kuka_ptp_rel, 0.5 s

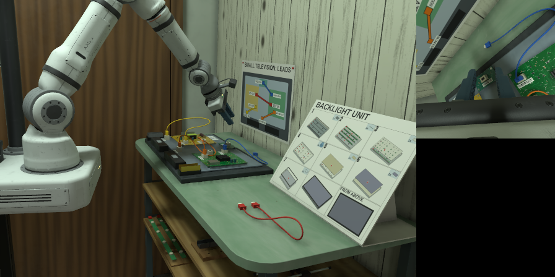R joints -27 28 110 -131 -2 2, 628 292 161, 57 32 -76, -24 -82 -52, 31. Torso joints 524. Base. Camera 330 -1092 426, 15 96 -24, 99 -15 2

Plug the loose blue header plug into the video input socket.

PTP_REL {A1 1.68, A2 2.62, A3 -6.02, A4 -4.65, A5 -7.76, A6 15.81}
